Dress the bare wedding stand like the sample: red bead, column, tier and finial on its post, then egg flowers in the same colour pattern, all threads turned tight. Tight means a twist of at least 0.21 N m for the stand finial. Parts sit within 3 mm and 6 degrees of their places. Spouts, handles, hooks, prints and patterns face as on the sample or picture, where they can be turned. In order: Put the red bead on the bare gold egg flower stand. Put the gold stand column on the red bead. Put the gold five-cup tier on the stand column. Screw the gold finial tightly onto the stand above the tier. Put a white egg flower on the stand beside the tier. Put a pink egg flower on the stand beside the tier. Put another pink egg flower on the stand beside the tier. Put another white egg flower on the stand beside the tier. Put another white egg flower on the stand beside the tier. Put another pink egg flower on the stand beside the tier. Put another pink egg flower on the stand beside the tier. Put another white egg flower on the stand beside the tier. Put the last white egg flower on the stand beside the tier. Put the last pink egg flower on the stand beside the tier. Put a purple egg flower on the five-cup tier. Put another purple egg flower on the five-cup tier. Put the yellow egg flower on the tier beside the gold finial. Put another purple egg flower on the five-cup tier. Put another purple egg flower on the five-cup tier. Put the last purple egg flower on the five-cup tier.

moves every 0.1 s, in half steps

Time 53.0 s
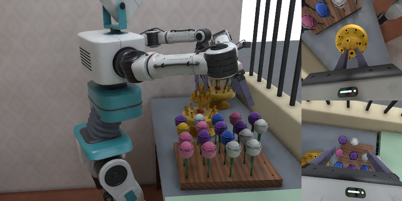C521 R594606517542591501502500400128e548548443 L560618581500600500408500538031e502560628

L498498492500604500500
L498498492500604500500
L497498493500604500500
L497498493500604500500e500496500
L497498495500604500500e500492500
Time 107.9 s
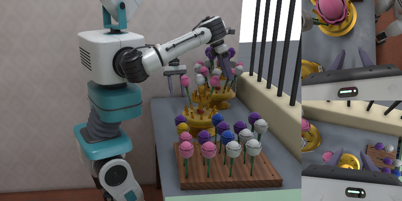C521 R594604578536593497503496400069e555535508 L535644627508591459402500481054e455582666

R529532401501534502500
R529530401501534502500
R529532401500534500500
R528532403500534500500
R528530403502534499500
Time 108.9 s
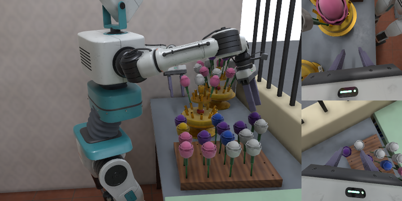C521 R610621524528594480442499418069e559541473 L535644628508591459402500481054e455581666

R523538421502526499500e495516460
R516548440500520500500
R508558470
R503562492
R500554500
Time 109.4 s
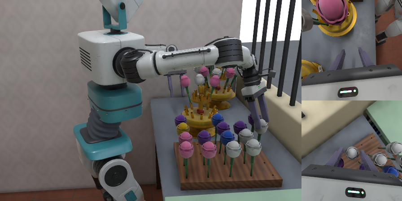C521 R613636513525594477433500426069e559547468 L535644627508591459402500481054e455582666

R498540501500500500500
R500522500
R500506500
hold
hold
hold
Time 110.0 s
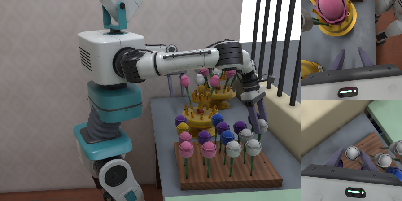C521 R613640513525594477433500426069e560550468 L535644627508591459402500481054e455582666

R497500499
R497500497500500500481
R497500499
hold
hold
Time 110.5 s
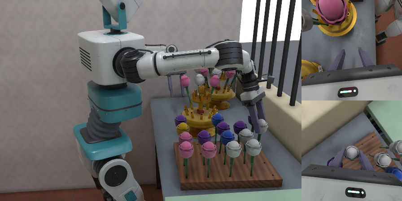C521 R613640513525594477433500426053e560550468 L535644627508591459402500481054e455582666

R500500500500500500496
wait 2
R500484500
R500464500
R501440502500494500500
R498426505497488499500
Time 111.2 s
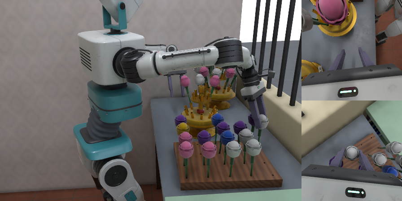C521 R613635513525594477433500426052e559547466 L535644627508591459402500481054e455582666

R485420516493478499500
R470422529493468499500
R454432548493466499500e490458507
R439446559491468500500
R433456566491468500500
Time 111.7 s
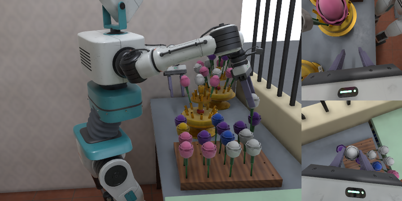C521 R603613523533592480457496410052e556536467 L535644627508591459402500481054e455582666

R432460569493468499500
R430460568493468499500
R430460568493468499500
R430460568494468501500e492466545
R431460569496468500500e489464549
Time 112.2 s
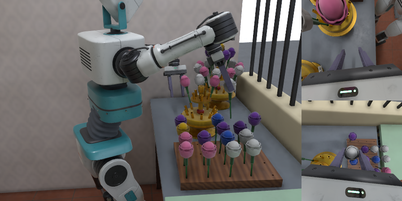C521 R583602542540590485487489401052e555528478 L535644627508591459402500481054e455582666

R430460568495468498500e487466552
R432460567493468499500
R431460569494468501500
R431458569494468501500
R430458568493468499500
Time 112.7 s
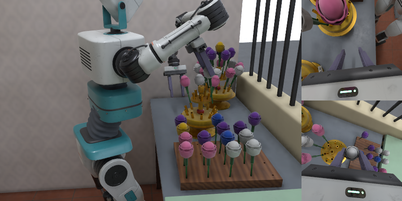C521 R564590561545589492518483403052e551520494 L535644627508591459402500481054e455582666

R430460568495468498500
R431460569495468498500e467474557
R431462569493468499500e463474559
R430464568493466499500
R432470567495466498500
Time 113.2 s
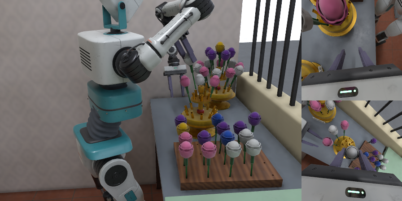C521 R546580578548588500543476413052e542513511 L535644627508591459402500481054e455581666

R436484562495466498500
R442498555493464499500
R453518546493464499500
R465538538493464499500
R477564526493466499500
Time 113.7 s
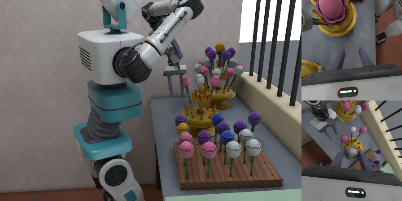C521 R530582594547588511571469437052e536515523 L535644627508591459402500481054e455582666

R489586514495468498500
R495596504496468500500e521534508
R498590501496472500500
R502568499496482500500
R505544497498490501500
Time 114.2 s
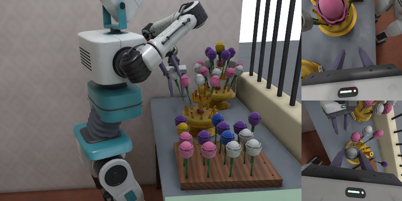C521 R528605596544588518585465459052e541524526 L535644627508591459402500481054e455582666

R504520498500496500500
R501506497
hold
hold
R505506497498500501500
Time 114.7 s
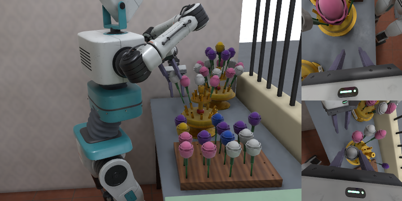C521 R529608596544588519585466461052e542525526 L535644628508591459402500481054e455582666

R510512498499502503500
R510516498
R509518496500500500500
R508524494
R509528496
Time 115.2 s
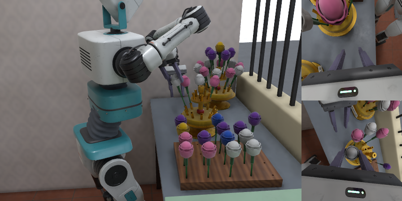C521 R531612595543588518586466461052e544527525 L535644627508591459402500481054e455582666

R509526496
R507520497
R504512498
hold
hold
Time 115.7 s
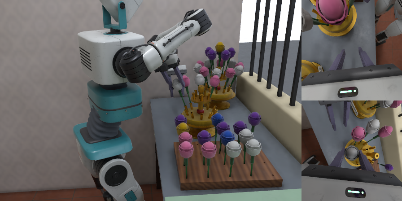C521 R533617594543588518586466461052e545530526 L535644627508591459402500481054e455582666

hold
R502498499500500500517
hold
R500500500
hold
hold
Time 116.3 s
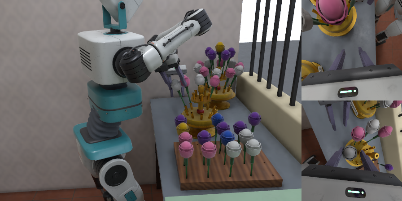C521 R533617594543588518586466461069e545530525 L535644627508591459402500481054e455582666

hold
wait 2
R493482503
R487464506
R482446508500502500500
R483434506501504502500
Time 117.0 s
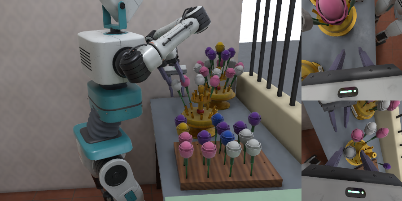C521 R531610595543588518585466460069e543526525 L535644627508591459402500481054e455582666

R500426487505514502500
R524430460510526502500
R540464433512528501500
R552502417509526500500
R558522410509526500500e534502416
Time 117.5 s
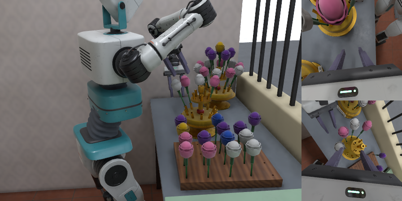C521 R536597585545588517577471443069e547520511 L535644627508591459402500481054e455582666

R558528410510524502500e530508411
R556528411508524503500
R556528411507524501500
R556528411507524501500
R555526409507522501500
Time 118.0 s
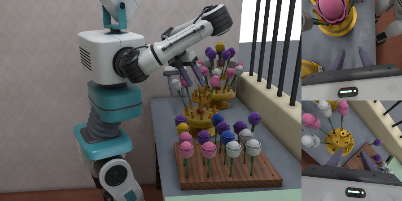C521 R553605557548587514560479423069e554525484 L535644628508591459402500481054e455582666

R555526409507522501500
R556526411507524501500e492532396
R558526410507524501500e483536396
R558526410507524501500e476544395
R555528409509524500500e466550397
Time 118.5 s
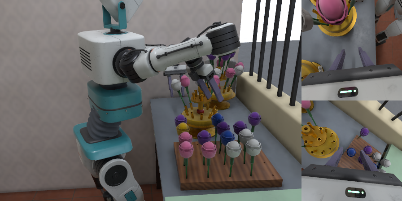C521 R569613532548587510542487410069e551536453 L535644628508591459402500481054e455581666

R555526409509524500500
R556524411507524501500
R556526411507524501500
R556528411509524500500
R554530411507522501500
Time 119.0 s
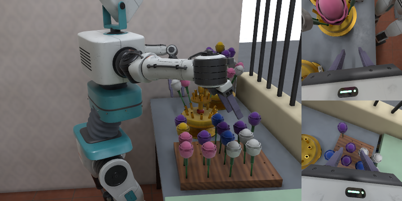C521 R584620507549587507521496402069e537552429 L535644627508591459402500481054e455582666

R546534424506520499500
R538542439504516500500
R520556467502510499500
R506564489
R500556500
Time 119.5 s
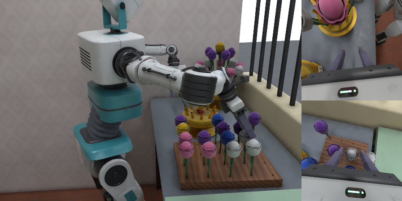C521 R592634493550587505509500400069e530559423 L535644627508591459402500481054e455582666

R499542503
R498522501
hold
R500500500
hold
hold
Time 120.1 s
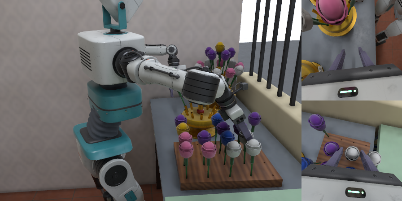C521 R592640494550586504509500400069e531560424 L535644627508591459402500481054e455582666

R499500498
R497500497500500500481
hold
R499500498
hold
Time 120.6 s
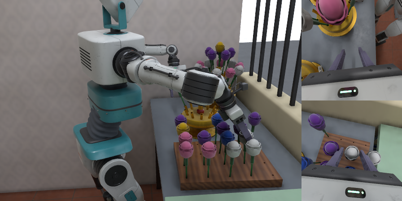C521 R592640493550586504509500400055e531560424 L535644627508591459402500481054e455582666

hold
R500500500500500500496
hold
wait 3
R500484500
R500462500
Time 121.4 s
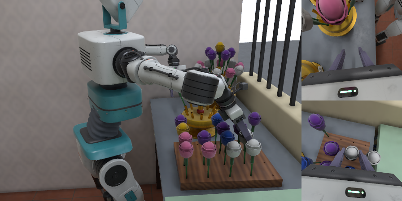C521 R592638493550587504509500400053e530560423 L535644627508591459402500481054e455582666

R501440502501498502500
R500424500500498504500
R498408501499498507500
R498398505499496507500
R500396515498494510500
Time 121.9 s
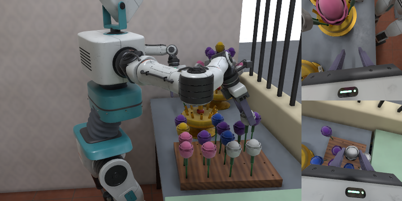C521 R591616493546589506512500401053e528558422 L535644627508591459402500481054e455582666

R502400528499494512500
R501414550499494512500
R502430572499494512500
R504454591498494510500
R507478602498494510500
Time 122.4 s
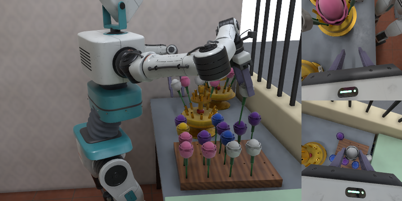C521 R592595506536593507517500401053e542545436 L535644627508591459402500481054e455582666

R507498607500494509500e552454588
R506510605502494508500
R506516605501496506500
R506520605499496507500
R506518605502494508500
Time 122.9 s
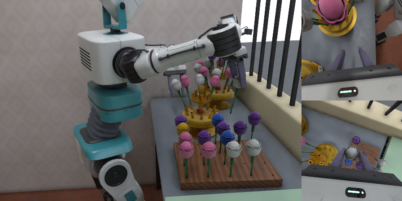C521 R594597539526596506522500402053e555536463 L535644627508591459402500481054e455582666

R506516605502494508500
R506518605501496506500
R506518605501496506500
R506516605501494506500e502504609
R508516604501494506500
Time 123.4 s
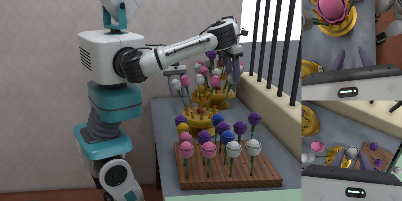C521 R595602568518598507527502404053e559538492 L535644627508591459402500481054e455582666

R507516600501496506500
R507516592501496506500
R502518563
R497520532500498500500
R501512511
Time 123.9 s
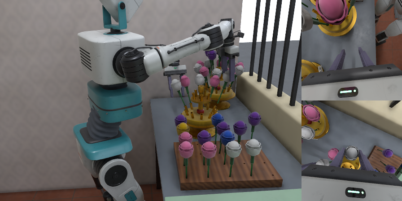C521 R595607589513599507530503405053e555543516 L535644628508591459402500481054e455582666

hold
hold
hold
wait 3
R501500497
hold
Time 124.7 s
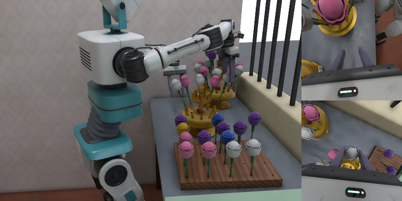C521 R596608589513599507530503405053e555544516 L535644627508591459402500481054e455582666

hold
hold
R496504500502502504500
R493510499502502508500
R491516500
R489520501
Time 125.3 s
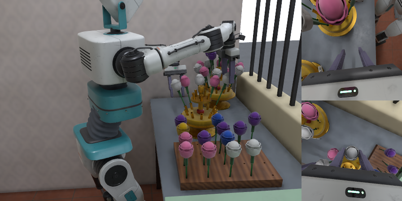C521 R595610589509599508529505404053e555545516 L535644627508591459402500481054e455582666

R490526498
R489528496501500502500
R489528496
R490524498
R493514499
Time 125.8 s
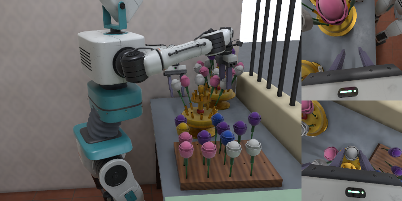C521 R592617588508599508529505404053e557548513 L535644627508591459402500481054e455582666

R497504499
hold
R500500500
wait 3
R498500501
hold
hold
